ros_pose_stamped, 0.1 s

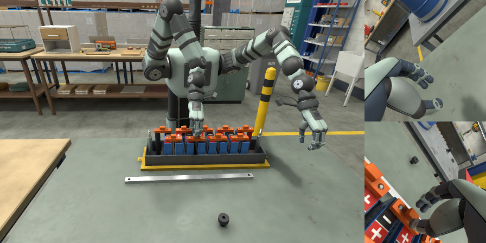R 455 -125 155, 3 -10 -100, 96 -26 5, 18, tips 12 22 105, 19 52 105, 7 53 105, -9 36 47. L 663 197 178, 1 0 -100, -100 0 -1, 28, tips 12 -19 104, 20 -59 106, 5 -59 105, -9 -33 55. Base. Camera 1094 -395 572, -84 28 -47, 31 95 2
right_pose: {position: {x: 0.4547, y: -0.1247, z: 0.1555}, orientation: {x: 0.795, y: 0.605, z: -0.018, w: 0.046}}
right_gripper: {position: 0.0181}
right_thumb: {thumb_x: 0.0115, thumb_y: 0.0218, thumb_z: 0.1048}
right_index: {index_x: 0.0194, index_y: 0.0524, index_z: 0.1050}
right_middle: {middle_x: 0.0071, middle_y: 0.0527, middle_z: 0.1054}
right_ring: {ring_x: -0.0091, ring_y: 0.0362, ring_z: 0.0475}
left_pose: {position: {x: 0.6633, y: 0.1967, z: 0.1779}, orientation: {x: -0.707, y: 0.707, z: -0.004, w: 0.001}}
left_gripper: {position: 0.0277}
left_thumb: {thumb_x: 0.0124, thumb_y: -0.0188, thumb_z: 0.1040}
left_index: {index_x: 0.0201, index_y: -0.0590, index_z: 0.1057}
left_middle: {middle_x: 0.0052, middle_y: -0.0593, middle_z: 0.1051}
left_ring: {ring_x: -0.0087, ring_y: -0.0334, ring_z: 0.0553}
base: {forward: 0.0000, left: 0.0000, turn_left: 0.000}

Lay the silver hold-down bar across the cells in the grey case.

right_pose: {position: {x: 0.4554, y: -0.1257, z: 0.1880}, orientation: {x: 0.776, y: 0.629, z: -0.017, w: 0.047}}
right_gripper: {position: 0.0283}
right_thumb: {thumb_x: 0.0125, thumb_y: 0.0188, thumb_z: 0.1048}
right_index: {index_x: 0.0194, index_y: 0.0584, index_z: 0.1050}
right_middle: {middle_x: 0.0060, middle_y: 0.0603, middle_z: 0.1047}
right_ring: {ring_x: -0.0081, ring_y: 0.0342, ring_z: 0.0535}
left_pose: {position: {x: 0.6628, y: 0.1964, z: 0.1784}, orientation: {x: -0.707, y: 0.707, z: -0.004, w: 0.002}}
left_gripper: {position: 0.0281}
left_thumb: {thumb_x: 0.0124, thumb_y: -0.0189, thumb_z: 0.1040}
left_index: {index_x: 0.0201, index_y: -0.0594, index_z: 0.1057}
left_middle: {middle_x: 0.0052, middle_y: -0.0591, middle_z: 0.1050}
left_ring: {ring_x: -0.0087, ring_y: -0.0334, ring_z: 0.0551}
base: {forward: 0.0001, left: -0.0001, turn_left: 0.000}
